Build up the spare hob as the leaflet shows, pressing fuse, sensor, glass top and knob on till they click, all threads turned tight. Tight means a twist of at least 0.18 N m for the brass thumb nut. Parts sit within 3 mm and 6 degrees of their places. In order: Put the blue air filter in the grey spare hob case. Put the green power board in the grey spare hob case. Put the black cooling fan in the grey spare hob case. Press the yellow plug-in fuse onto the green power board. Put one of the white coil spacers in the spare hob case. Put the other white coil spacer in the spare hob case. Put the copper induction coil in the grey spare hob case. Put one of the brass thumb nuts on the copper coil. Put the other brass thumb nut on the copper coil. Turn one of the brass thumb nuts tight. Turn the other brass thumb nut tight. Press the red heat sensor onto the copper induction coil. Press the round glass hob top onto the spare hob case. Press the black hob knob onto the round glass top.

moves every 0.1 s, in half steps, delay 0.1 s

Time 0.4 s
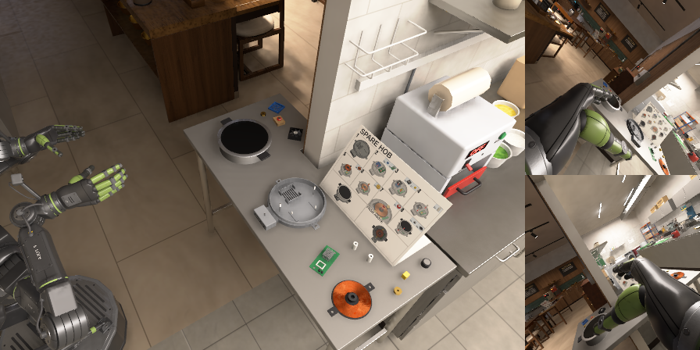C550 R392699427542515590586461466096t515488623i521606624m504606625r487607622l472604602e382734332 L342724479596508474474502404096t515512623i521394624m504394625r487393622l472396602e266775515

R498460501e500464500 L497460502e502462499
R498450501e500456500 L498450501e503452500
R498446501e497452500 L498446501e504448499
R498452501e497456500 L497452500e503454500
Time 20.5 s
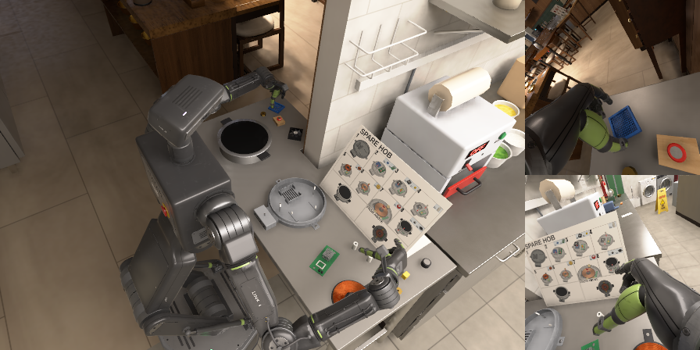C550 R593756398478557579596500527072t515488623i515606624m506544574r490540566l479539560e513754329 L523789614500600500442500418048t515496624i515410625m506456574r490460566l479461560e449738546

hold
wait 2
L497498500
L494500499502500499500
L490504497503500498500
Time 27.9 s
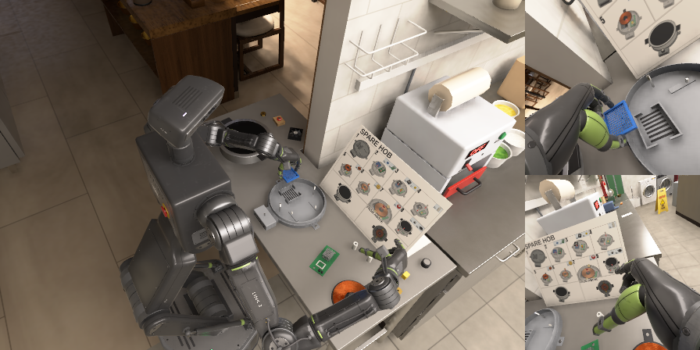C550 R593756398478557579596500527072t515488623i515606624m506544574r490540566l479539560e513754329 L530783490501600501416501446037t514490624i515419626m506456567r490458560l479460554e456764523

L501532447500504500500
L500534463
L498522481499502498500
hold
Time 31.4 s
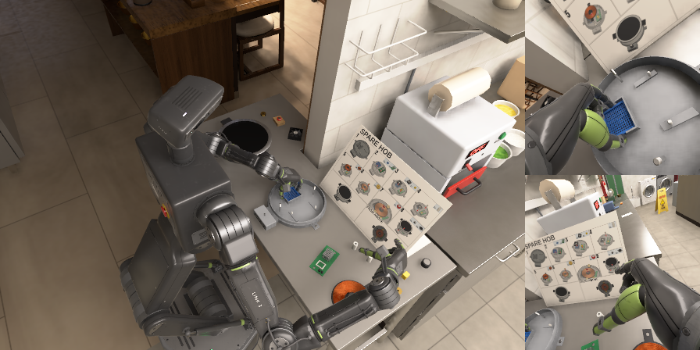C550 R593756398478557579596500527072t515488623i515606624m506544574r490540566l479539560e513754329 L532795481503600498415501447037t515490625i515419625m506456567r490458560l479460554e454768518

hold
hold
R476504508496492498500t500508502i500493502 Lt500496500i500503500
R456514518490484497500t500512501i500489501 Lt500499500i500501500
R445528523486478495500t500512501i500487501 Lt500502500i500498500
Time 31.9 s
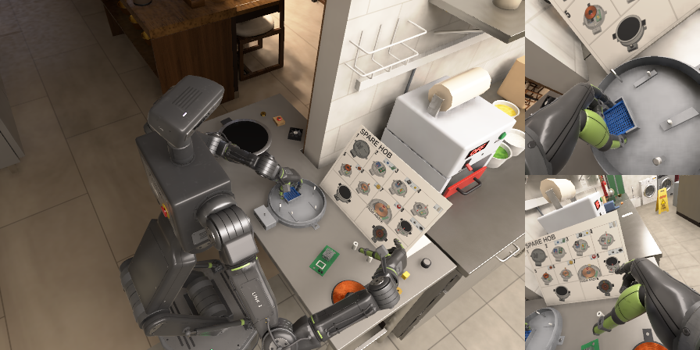C550 R590757399475559577595500531066t515492624i515601625m506544574r490540566l479539560e512755328 L532795481503600498415501447038t515490625i515419625m506456567r490458560l479460554e454768518

R445538523482474493500t500511500i500488500 L498494501t500504500i500497500
R450542523483472490500t500511500i500488500 L498476501t500507500i500492500m500500501r500500501l500500501
R456540521483472490500t500511500i500488500 L495456506t500504500m500500504r500501503l500500502
R456540518483472490500t500510500i500495500 L484446529496494498500i500496500m500500505r500502503
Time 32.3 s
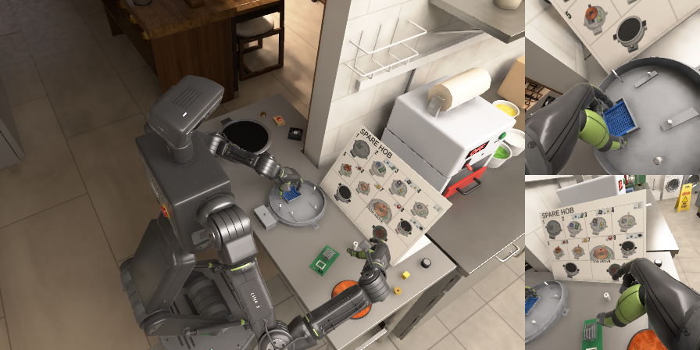C550 R579766403465569563587500548042t515507625i515584625m506544574r490540566l479539560e510755328 L531792481503600498415502447046t515495625i515413625m506456568r490459560l479460555e455767519

R456540518484472489500t500503500i500496500 L470444557492488496500m500500505r500502503l500500502
R457542520486472488500t500503500 L457448580488482491500r500500502l500500502
R457542520486474488500t500499500i500499500 L451456591487476490500r500500502e434486552
R460542517487476490500t500510499i500489499m500500499r500500498l500500499 L449460595484474489500m500500501e424484552
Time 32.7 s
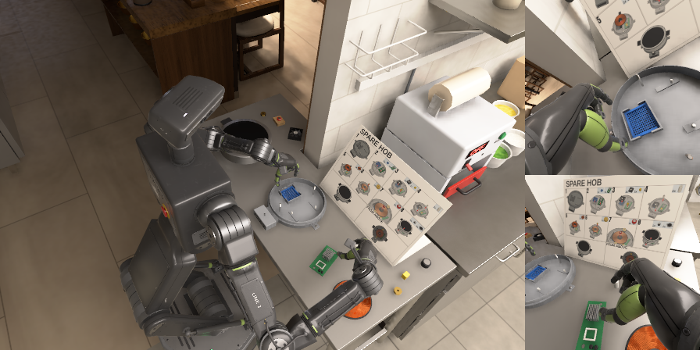C550 R570776407460579547576500566033t515513625i516579625m506544574r490540566l479539560e510755328 L525781494508599492421502439048t515496625i515411625m506456573r490460564l478460558e445765528

R465542514490480490500t500502500i500499500m501500500r500499500 L449464595483472488500r500500502l500501501e416484545
R471544512491484492500t500511499i500491499m500500499r500500499l500500499 L447468597484470485500l501501502e407482539
R477538510495488494500t500497500i500505500m500500501r500500501l500500501 L447470597485470484500e402476533
R486522505498494497500 L446474595488472484500e402470529
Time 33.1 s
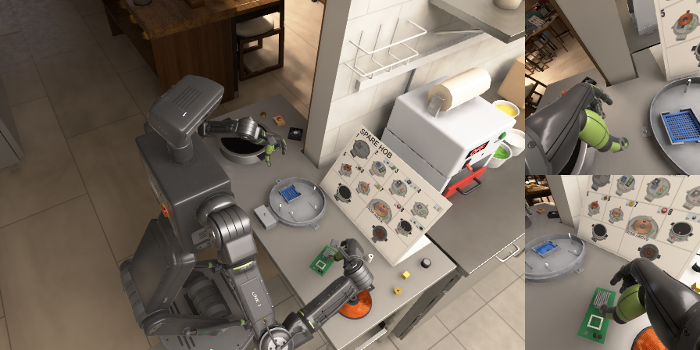C550 R563786409459584535566500576022t515521624i515572625m506543573r490540565l479539559e508757329 L515773514521596484436501423047t515496625i515411625m506456574r490460566l479461559e426761537

R494506502499498498500 L449478593489474486500
L453482585490478487500
L459488576493482490500
L467500560497488492500
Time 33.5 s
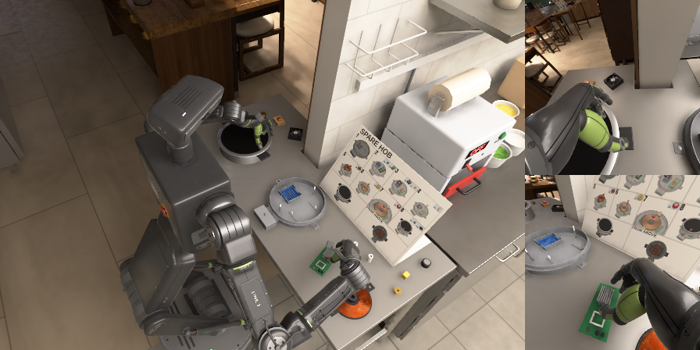C550 R562788409459585534564500577030t515516624i515578625m506543574r490540566l479539560e508758329 L505769533534592481450500413047t515496625i515411625m506456574r490460566l479461560e407753541

L475510544498492494500
L485508524
L494502509
hold
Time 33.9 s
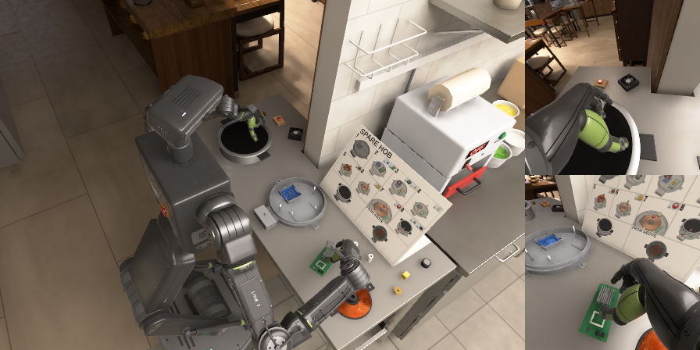C550 R562787409459585534564500577030t515516624i515578625m506543574r490540566l479539560e508758329 L501770541538591481455500411047t515496625i515411625m506456574r490460566l479461560e399750541

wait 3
L499500498
hold
L499500498
hold
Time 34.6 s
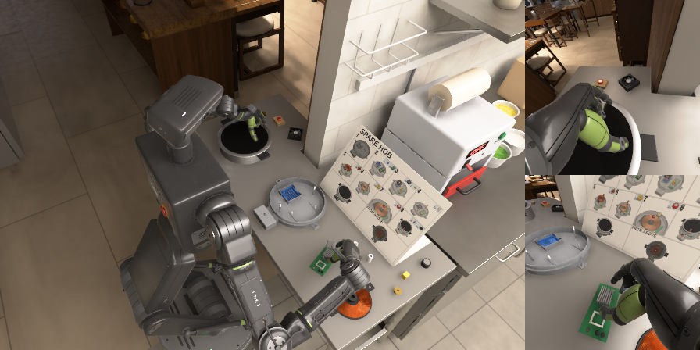C550 R562787409459585534564500577030t515516624i515578625m506543574r490540566l479539560e508758329 L502770541537591481455500411047t515496625i515411625m506456574r490460566l479461560e400750540

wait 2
R501508504
R503518508500498500500
R500524507
R496524505
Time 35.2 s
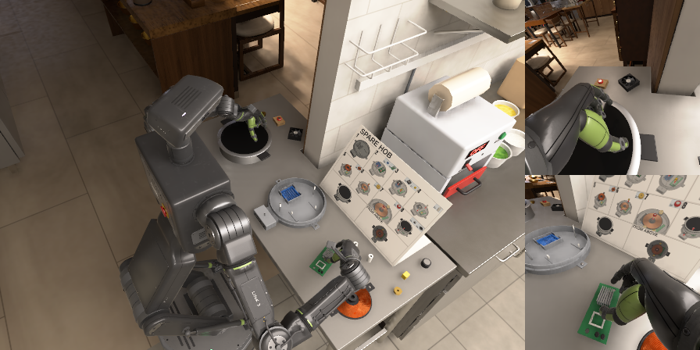C550 R563790410459585534563500577030t515516624i515578625m506543574r490540566l479539560e508759330 L502770541537591481455500411047t515496625i515411625m506456574r490460566l479461560e400750540

R494520505
R495514504
R496506501
hold
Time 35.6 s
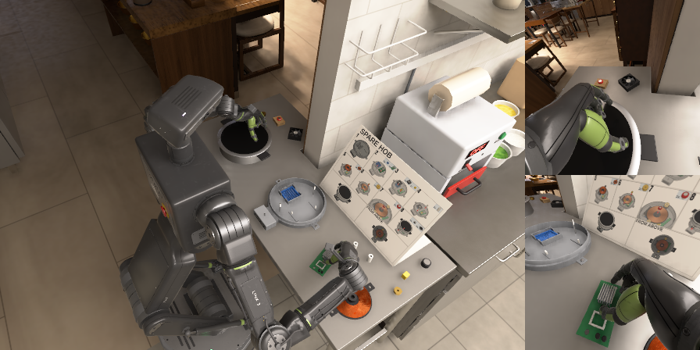C550 R562794411459585534563500577030t515516624i515578625m506543574r490540566l479539560e507760331 L502770541537591481455500411047t515496625i515411625m506456574r490460566l479461560e400750540

hold
hold
Rt500506500i500495500
hold
hold
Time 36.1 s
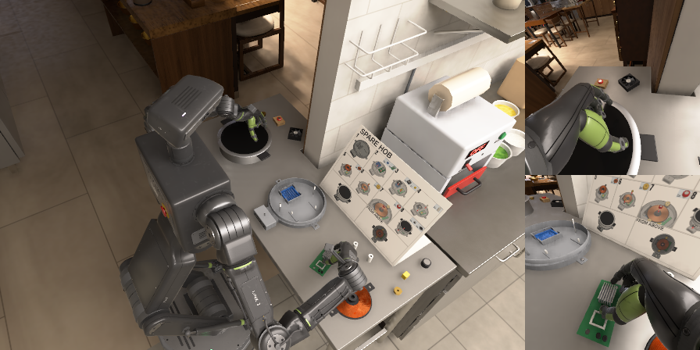C550 R562794411459585534563500577024t515520624i516575625m506543574r490540566l479539560e507760331 L502770541537591481455500411047t515496625i515411625m506456574r490460566l479461560e400750540

Rt500504500i500496500
Rt500503500
Rt500504500i500496500
Rt500499500i500501500
Rt500504499i500496499m500500499r500500499l500500499
Rt500509498i500491498m500500497r500500497l501500497
Rt501513497i501488497
Ri501489498m500500497r500500497l501500497
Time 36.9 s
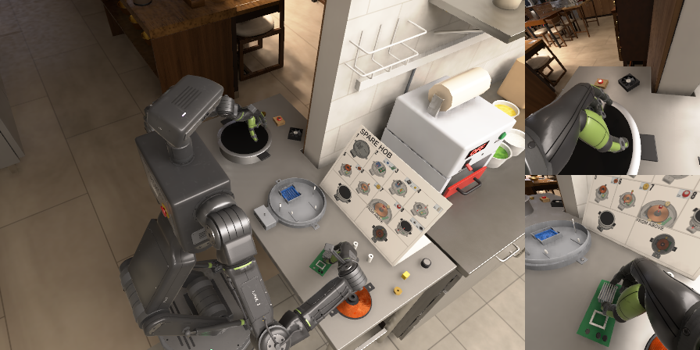C550 R562794411459585534563500577019t515524624i515571625m506544572r490540564l479539558e507760331 L502770541537591481455500411047t515496625i515411625m506456574r490460566l479461560e400750540

Ri501488498m500500497r500500497l501500497
Rm500500497r500500497
Rm500500497r500500497l500500498
Rm500500497r500500497l500500498
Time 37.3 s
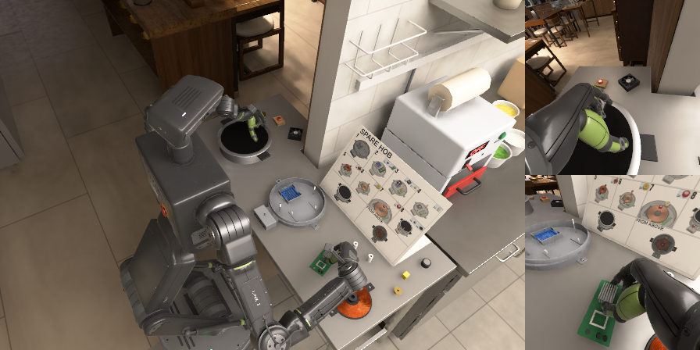C550 R562794411459585534563500577018t515524624i515570625m506544568r491540560l479539555e507760331 L502770541537591481455500411047t515496625i515411625m506456574r490460566l479461560e400750540

R498490504
R496474508500502500500m500500497r500501498l500501498
R491460524500506500500
R484454549500508500500
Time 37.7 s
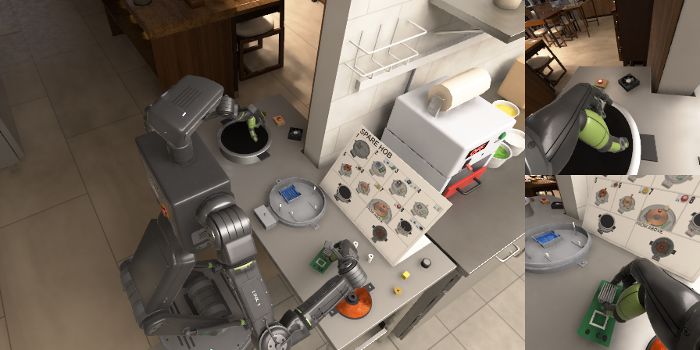C550 R561790414460585534565500576018t515524624i515570625m506544565r491541558l479540552e508760331 L502770541537591481455500411047t515496625i515411625m506456574r490460566l479461560e400750540

R477458572500512500500m500501498r499501499l500501499
R470464587503516500500
R468468594503520500500
R467474597502520499500t500512497r500501499l500501499
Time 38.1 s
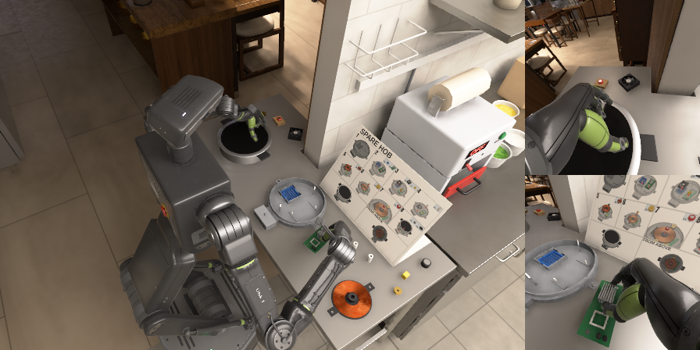C550 R556783432464585539573500568019t515524624i515570625m506545563r490541557l478541551e512763337 L502770541537591481455500411047t515496625i515411625m506456574r490460566l479461560e400750540

R467482597502520499500e509548576
R468490594503520500500
R472502586501518502500
R475514574500514500500
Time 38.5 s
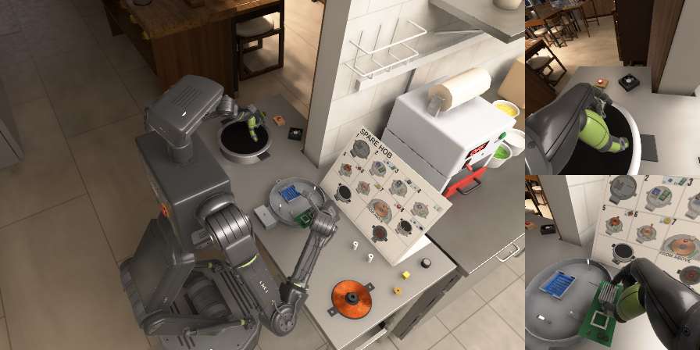C550 R550781452470584545582499557018t514524624i515570625m506545563r490542556l478542551e514773354 L502770541537591481455500411047t515496625i515411625m506456574r490460566l479461560e400750540

R481526554500510500500
R487534532502508499500
R494530515
R495516504
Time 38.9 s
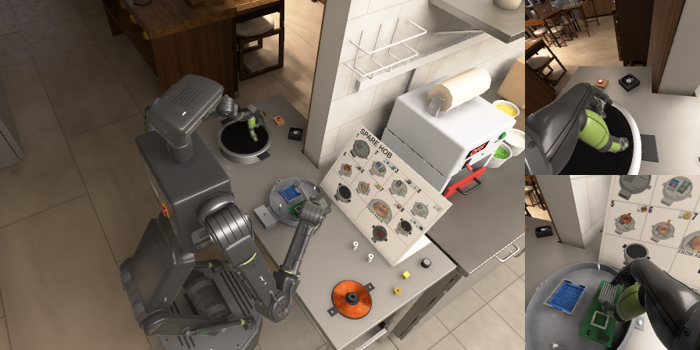C550 R547787461473584546585499552018t514524624i515570625m506545563r490542556l478542551e510778362 L501770541537591481455500411047t515496625i515411625m506456574r490460566l479461560e400750540

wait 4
R500498497
hold
hold
hold
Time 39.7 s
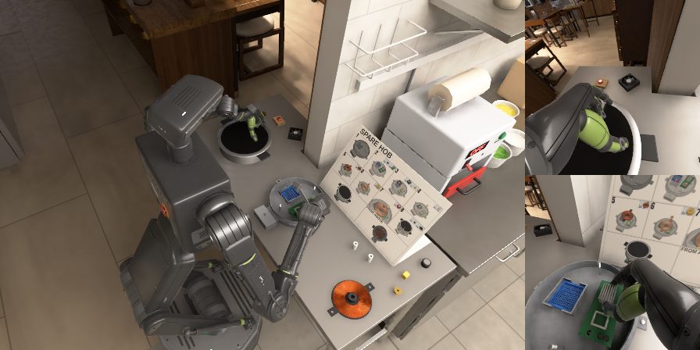C550 R547788461473584547585498552018t514524624i515570625m506545563r490542556l478542551e509778362 L502770541537591481455500411047t515496625i515411625m506456574r490460566l479461560e400750540

R500498497500502500500
R503500498500504503500
R503504498
R502506499501502502500
R499506498
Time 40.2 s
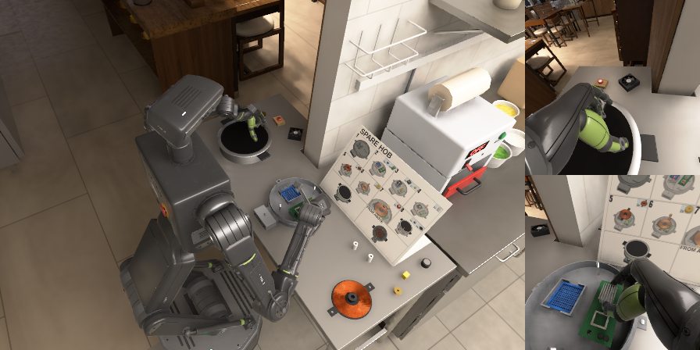C550 R548789461473584547586500551018t514524624i515570625m506545563r490542556l478542551e509778362 L502770541537591481455500411047t515496625i515411625m506456574r490460566l479461560e400750540

R498506497
R498508497
R499508498
R500508497
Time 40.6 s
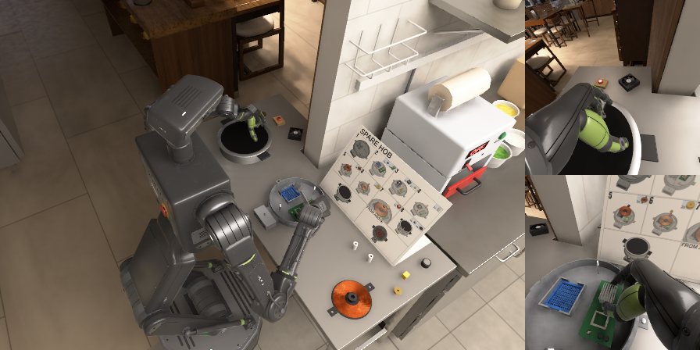C550 R548791461473584547586500550018t514524624i515570625m506545563r490542556l478542551e508779362 L502770541537591481455500411047t515496625i515411625m506456574r490460566l479461560e400750540

R500506497
R500504497
R499502498
hold
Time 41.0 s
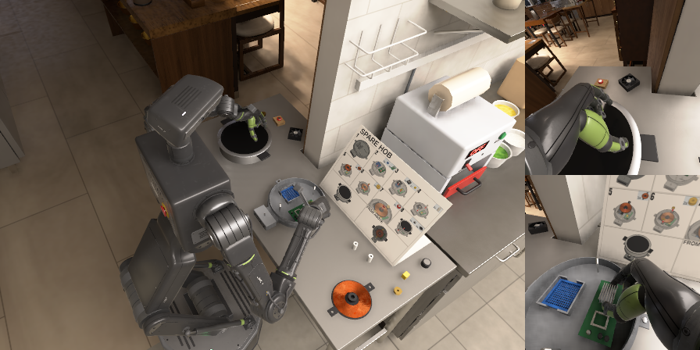C550 R548792461473584547586499550018t514524624i515570625m506545563r490542556l478542551e507779362 L501770541537591481455500411047t515496625i515411625m506456574r490460566l479461560e400750540

hold
R500504497t502511498i502488497r500501499
R499506498
R499506498
hold
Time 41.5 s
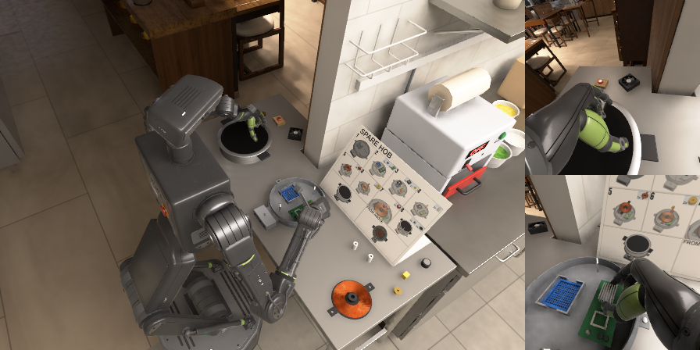C550 R548793461473584548586499550018t515524624i516570625m506545563r490543555l478542550e507779361 L501770541537591481455500411047t515496625i515411625m506456574r490460566l479461560e400750540

R499498498500500500500
hold
hold
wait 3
Rt501511498i501490498 L520492513499498498500t500501500i500499500
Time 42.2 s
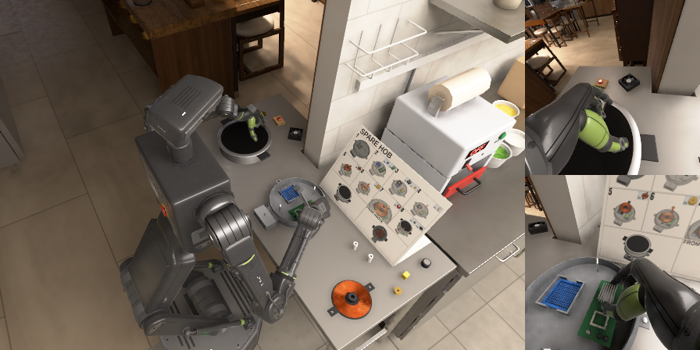C550 R548793461473584548586499550019t515524624i515570625m506545563r490543555l478542550e507779361 L501770541537591481455500411047t515496625i515411625m506456574r490460566l479461560e400750540

Rt500505499i500495499 L543490528499494496500
R499498498t500499500i500501500 L563500541498490494500
R499494498t500497500i500502500 L571516549497488492500
R500478497t500495500i500504500 L575528551496486488500
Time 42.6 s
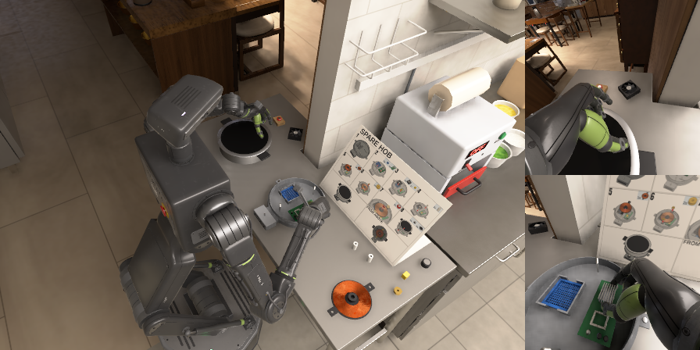C550 R548792461473584548586499550021t515523624i515571625m506545563r490543555l478542550e507779361 L512770548541589482459500409049t515497625i515410625m506456574r490460566l479461560e411756540

R504460492500500500500t500494500i500505500m500499504r500499502l500499501 L574534549496484488500
R517454470497500500500m500500506r500498506l500498505 L570536547497482490500
R531458444496498498500m500500506r500499504l500498504 L565538547499484488500
R544462425495496496500m500500506r500499507l501499506 L556538538500488490500e545516484
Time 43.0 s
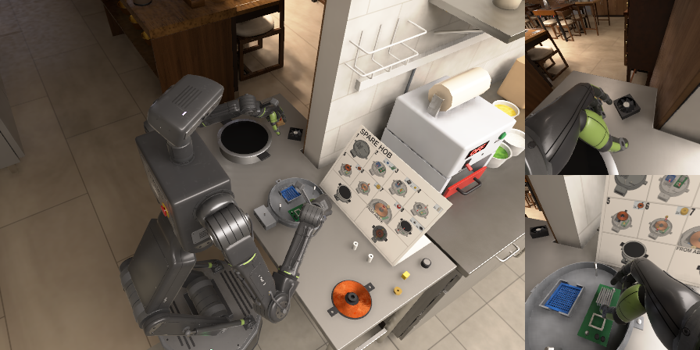C550 R551785457473584546586500550029t515517624i515576625m506544568r490541559l478540553e512775358 L528778559550585484470499405049t515497625i515410625m506456574r490460566l479461560e425762536

R549466416494496495500m500499505 L548538531500490493500e540512487
R551468415492496496500r500499505l501500504 L535536524500492493500e532512486
R551472415492496496500m500500502l500500502 L522534516501494494500e521512484
R553474413491496494500 L510520510500496497500
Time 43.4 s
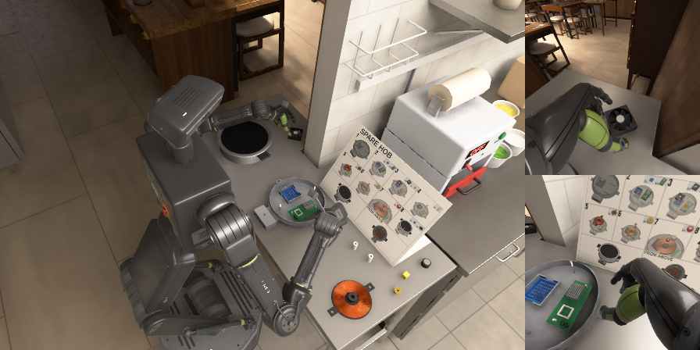C550 R561779439475588541585500553029t515516624i515577625m506543573r490540565l479539559e517766344 L538786565555582486476500403049t515497625i515410625m506456574r490460566l479461560e431764533

R553476413491496494500
R553476413491496494500
R553478413490496493500
R553480413490496493500
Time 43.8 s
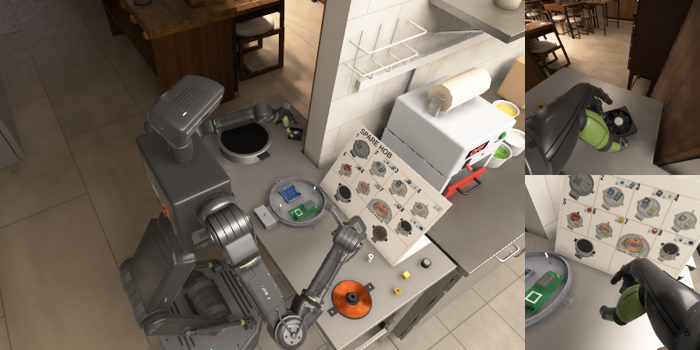C550 R573774420477591534583500555029t515516624i515577625m506544574r490540566l479539559e519755334 L539788566556582487477500403049t515497625i515410625m506456574r490460566l479461560e432764532

R553480413490496493500e501466472 L497500500
R551482412491496494500
R550484413491496494500
R549486416491498494500
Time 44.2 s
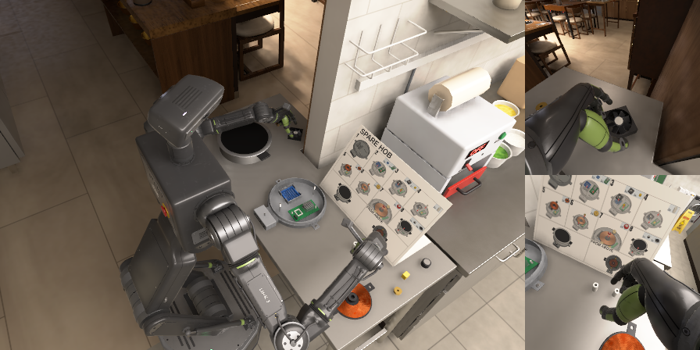C550 R585771401480594527582500558029t515516624i515577625m506544574r490540566l479539559e519748328 L539788566556582487477500403049t515497625i515410625m506456574r490460566l479461560e432764532

R549488419491498494500
R543492428494498495500
R538494437495498496500
R531502447496498498500
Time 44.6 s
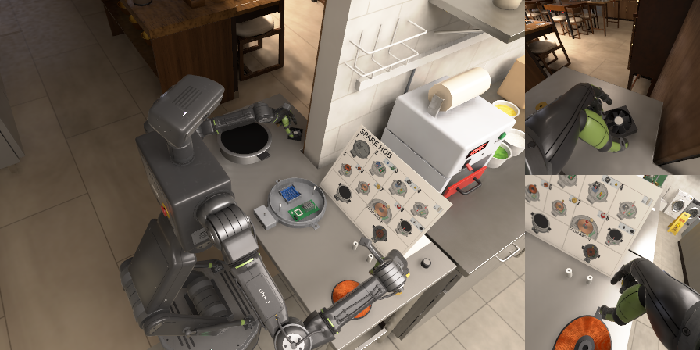C550 R595769384483596522580500559029t515516624i515577625m506544574r490540566l479539559e520743326 L539788566556582487477500403049t515497625i515410625m506456574r490460566l479461560e432764532

R523508460
R512508479499500498500
hold
R496496501499500498500
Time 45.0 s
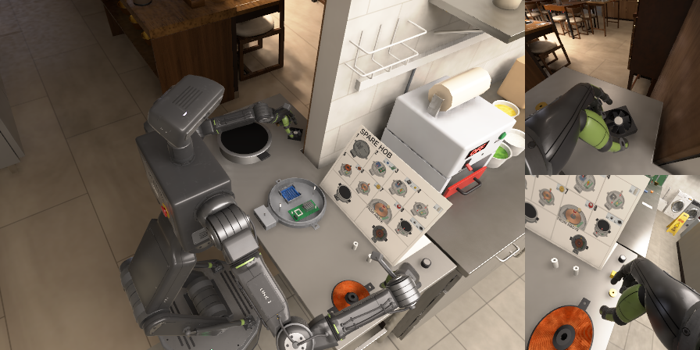C550 R600771377484596521580500560029t515516624i515577625m506544574r490540566l479539559e521743326 L539788566556582487477500403049t515497625i515410625m506456574r490460566l479461560e432764532

R496496501
hold
hold
R497498502 L498496501
hold
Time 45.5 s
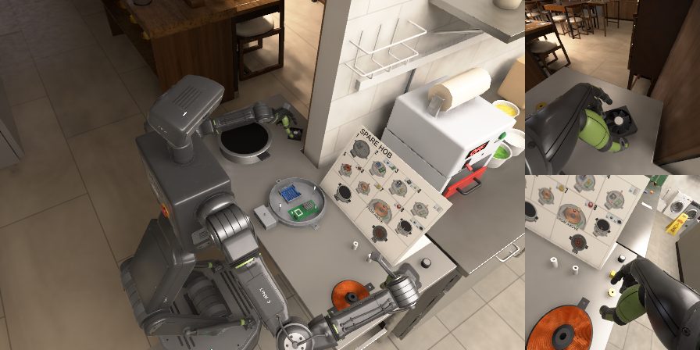C550 R600770377484597521580500560029t515516624i515577625m506544574r490540566l479539559e521743326 L539788566556582487477500403049t515497625i515410625m506456574r490460566l479461560e432764532

R495496504
hold
hold
R497498500
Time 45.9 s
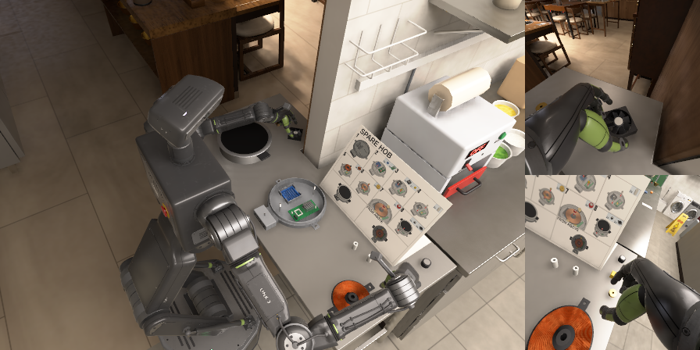C550 R599770378484597521580500560029t515516624i515577625m506544574r490540566l479539559e521743326 L539788566556582487477500403049t515497625i515410625m506456574r490460566l479461560e432764532

L498504501
L500514503500498500500
L501522502
L503522500499498498500
L504518499
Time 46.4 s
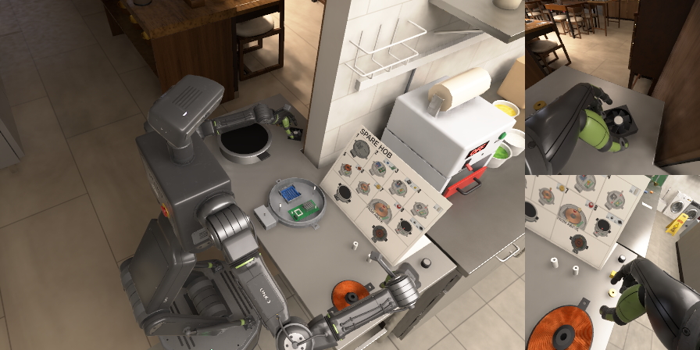C550 R600770377484597521580500560029t515516624i515577625m506544574r490540566l479539559e521743326 L539792567556582487478500403049t515497625i515410625m506456574r490460566l479461560e433765531

L502514499
L500510500
hold
hold
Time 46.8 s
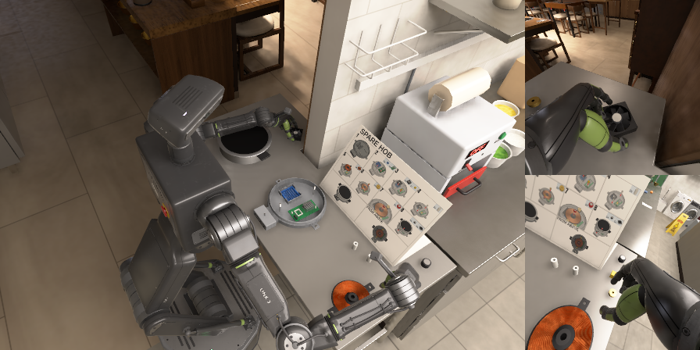C550 R600770377484597521580500560029t515516624i515577625m506544574r490540566l479539559e521743326 L540795566556582487478500402049t515497625i515410625m506456574r490460566l479461560e433766530

hold
Lt500496500i500506500
hold
Lt500496500i500506500
Lt500496500i500506500
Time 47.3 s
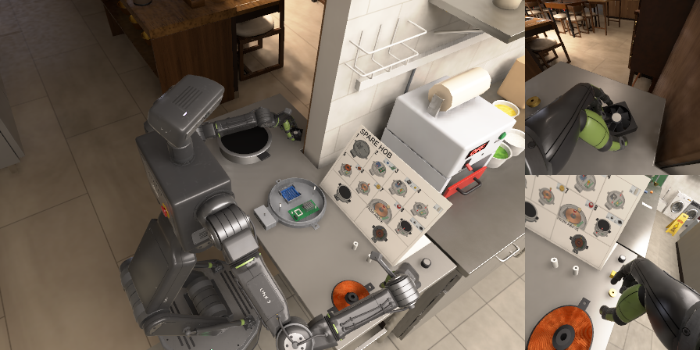C550 R599770377484597521580500560029t515516624i515577625m506544574r490540566l479539559e521743326 L540795566556582487478500402042t515493625i515416625m506456574r490460566l479461560e433766530

Li500505500
Lt500497500i500505500
Lt500499500i500502500
Lt501494500i501507500m500500499r500499498l500500498
Lt500488499i501511499m500500497r500500497
Lt500487499i501513499l500500497
Lt500486499i501514498m500500497r500500497
